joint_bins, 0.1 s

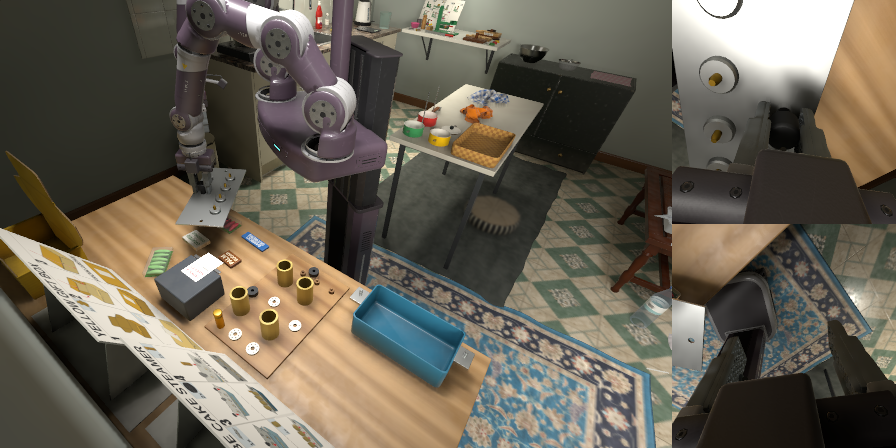R joints 31 12 28 126 0 14 -30, 287 -323 232, 0 0 -100, 0 -100 0, 80. L joints -42 38 29 94 -1 19 105, 348 -65 144, 1 0 -100, 89 -45 1, 27. Torso joints 875. Base. Camera 410 866 746, -38 -67 -64, -89 45 6

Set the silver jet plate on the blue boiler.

128 128 128 128 128 128 128 217 128 127 129 129 128 127 135 45 128 128 128 128
